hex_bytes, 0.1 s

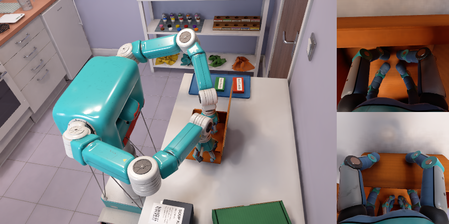R 63 931 659, 10 99 9, -50 -3 86, 66, tips 0 -38 124, 37 0 124, 0 41 124, -36 0 124. L 95 962 815, 4 100 0, 87 -4 49, 20, tips 0 17 120, 16 0 119, 0 -16 119, -17 0 119. Base. Camera 973, -8 71 70, 99 11 0

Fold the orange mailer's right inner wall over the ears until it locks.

7FE7F081582E830808AA4800800800800800800800800800800800800800800800800800800B82800800800800800800800800800800800800800800800
